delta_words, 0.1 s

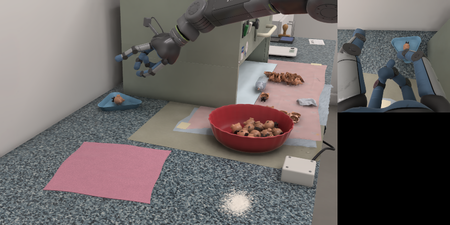R -85 365 1199, -72 68 12, 64 59 49, 50, tips 0 -86 147, 21 0 147, 0 -21 94, -6 0 145. Camera 1256, 0 39 92, 100 -1 0

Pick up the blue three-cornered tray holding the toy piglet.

R left 18 down 31 away 20 tipnear 2 cw 6 tipleft 3 close 1t500500500i501500501m500500500r500500500
